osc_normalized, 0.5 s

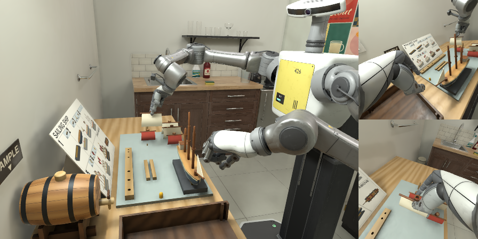R 684 -202 205, 38 6 -92, 7 -100 -4, 9, tips 16 33 134, 17 67 135, 7 48 68, -11 47 60. L 531 310 219, 14 -45 -88, -88 35 -32, 18, tips 15 -27 135, 17 -75 136, 7 -47 80, -11 -43 71. Base. Camera 721 843 536, -15 -93 -34, -99 15 2

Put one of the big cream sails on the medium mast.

[-0.097, 0.721, 0.163, 0.050, 0.005, 0.001, 1.00, 0.000, 0.000, 0.000, 0.000, 0.000, 0.000, 0.000, 0.000, 0.000, 0.000, 0.000, 0.000, 0.000, 0.000, 0.000, 0.000, 0.000, 0.000, 0.66, 0.000, 0.000, 0.000, 0.000, 0.000, 0.000, 0.000, 0.000, 0.000, 0.000, 0.000, 0.000, 0.000, 0.000, 0.000]
